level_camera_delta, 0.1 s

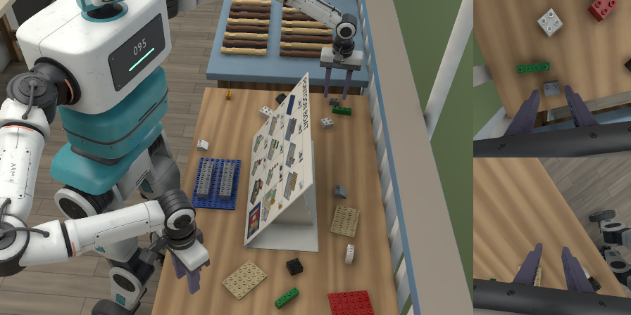R -124 985 582, 0 100 0, -64 0 77, 39. L 325 1032 1325, 0 100 0, -98 0 20, 50. Base. Camera 1067, -1 71 70, 100 1 0

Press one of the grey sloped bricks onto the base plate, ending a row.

R500500500 L500513499500500500500 B500500500
